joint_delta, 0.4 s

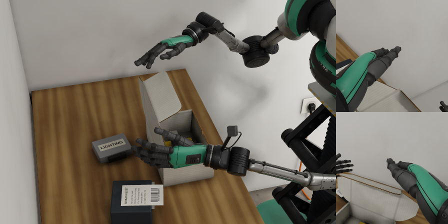R joints 24 32 -3 125 39 -59 34, 557 -169 273, 47 50 -73, 86 -7 51, 16, tips 61 93 84, 30 111 119, 5 137 118, -21 129 113, -41 95 104. L joints 28 13 -18 93 59 -17 55, 647 44 240, 38 -92 11, -92 -38 -3, 23, tips 69 -88 87, 31 -122 114, 6 -131 121, -20 -122 116, -44 -103 100. Torso joints 254. Base. Camera 968 1063 1133, -25 -75 -61, -94 33 -1

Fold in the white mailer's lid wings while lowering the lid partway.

R477482594408660568481493t498501499i498487504m500502497r500503497l502492502 L500500500500501500500501t499500500i500500500r500500500l500500500 B500500500
